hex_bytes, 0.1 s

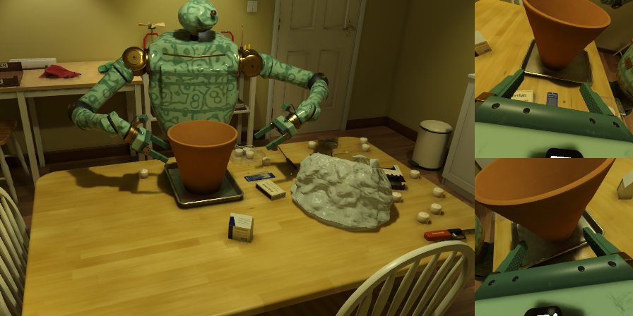R -238 662 1401, 84 53 10, 12 -1 -99, 110. L 126 637 1486, -82 49 -29, -32 2 95, 110. Base. Camera 810, 2 43 90, 100 -4 0

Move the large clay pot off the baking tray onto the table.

80080080080080080000083A7BD8B57827DC82B000800800800
